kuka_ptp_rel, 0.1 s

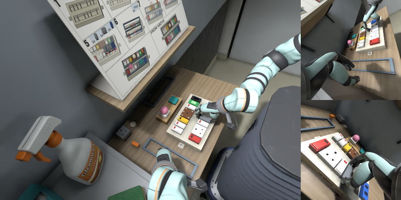R joints 34 13 -68 107 34 -117 116, 345 31 48, 0 -1 -100, 100 1 0, 38, tips 13 14 104, 19 64 105, 4 65 105. L joints 54 92 -86 123 68 -21 19, 372 296 122, 0 0 -100, -71 70 0, 27, tips 13 -20 104, 18 -59 106, 3 -60 106. Torso joints 291. Base. Camera 269 408 671, 43 -44 -79, -82 -56 -14

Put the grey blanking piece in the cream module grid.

R: PTP_REL {A1 -0.01, A2 -0.10, A3 0.08, A4 0.03, A5 0.06, A6 -0.17, A7 -0.01}
R: GRIP(23.6)
R: SET_thumb({thumb_x -1.9, thumb_y -17.9, thumb_z 9.1})
R: SET_index({index_x 0.9, index_y 11.8, index_z 4.4})
R: SET_middle({middle_x 0.0, middle_y 6.3, middle_z 1.8})
L: PTP_REL {A1 -0.42, A2 -1.05, A3 1.23, A4 -0.96, A5 -1.48, A6 -0.87, A7 2.86}
L: GRIP(36.6)
L: SET_thumb({thumb_x 0.1, thumb_y 5.0, thumb_z 0.0})
L: SET_index({index_x 0.8, index_y -5.3, index_z -1.0})
L: SET_middle({middle_x 0.0, middle_y -4.5, middle_z -0.5})
